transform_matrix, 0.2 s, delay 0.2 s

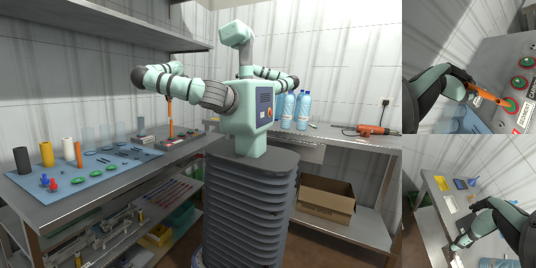R 270 -506 313, 0 0 -100, 50 -87 1, 81, tips 13 -10 103, 18 89 104, 3 90 105. L 507 19 281, -1 0 -100, -95 33 1, 10, tips 13 -28 104, 20 -50 105, 6 -52 105. Base. Camera -337 857 393, 56 -78 -26, -81 -59 3
right matrix: 0.866 0.500 0.004 0.270 0.500 -0.866 -0.005 -0.506 0.001 0.006 -1.000 0.313; gripper: 0.081; thumb: 0.013 -0.010 0.103; index: 0.018 0.089 0.104; middle: 0.003 0.090 0.105
left matrix: -0.327 -0.945 -0.008 0.507 -0.945 0.327 0.000 0.019 0.003 0.007 -1.000 0.281; gripper: 0.010; thumb: 0.013 -0.028 0.104; index: 0.020 -0.050 0.105; middle: 0.006 -0.052 0.105
base: 0.000 0.000 0.000

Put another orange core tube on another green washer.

left matrix: -0.395 -0.919 -0.003 0.503 -0.919 0.395 -0.006 -0.053 0.007 0.000 -1.000 0.228; gripper: 0.000; thumb: 0.014 -0.046 0.097; index: 0.018 -0.041 0.102; middle: 0.005 -0.042 0.101
